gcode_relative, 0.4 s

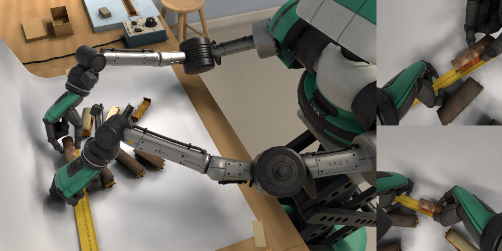R 735 -159 36, -1 44 -90, 100 1 -1, 10, tips 15 29 124, 15 65 125, 7 44 66, -10 42 59, -22 41 54. L 736 -33 -1, -1 1 -100, -100 1 1, 18, tips 16 -24 107, 17 -68 107, 6 -45 64, -10 -42 57, -22 -41 52. Camera 669 494 723, -25 -65 -72, -94 35 1

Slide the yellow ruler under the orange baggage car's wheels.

T1 G91 G1 X0.0 Y0.0 Z0.0 A0.0 B0.0 C0.0 S14.3
T1 M100 (thumb) -0.4 -6.5 0.7
T1 M100 (index) -0.4 6.8 0.8
T2 G91 G1 X0.0 Y0.0 Z0.0 A0.0 B0.0 C0.0 S21.2
T2 M100 (thumb) -0.5 5.5 1.9
T2 M100 (index) -0.9 -6.7 0.8
